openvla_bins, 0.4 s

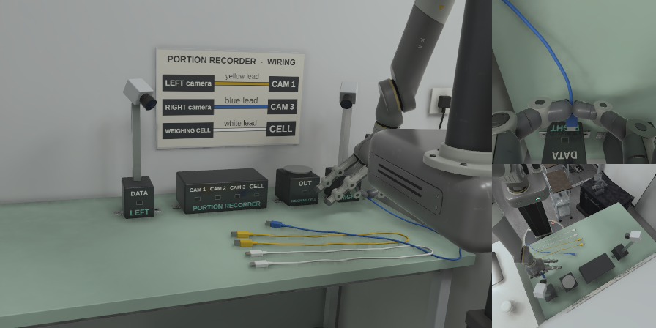R 309 86 1236, -16 89 43, -94 -1 -33, 0, tips 0 -15 157, 30 121 160, 0 7 160, -30 122 159. Camera 1225, 4 -97 -25

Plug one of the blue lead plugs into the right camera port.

128 131 147 127 132 128 1 128 128 128 128 128 128 128 128 128 128 128 128
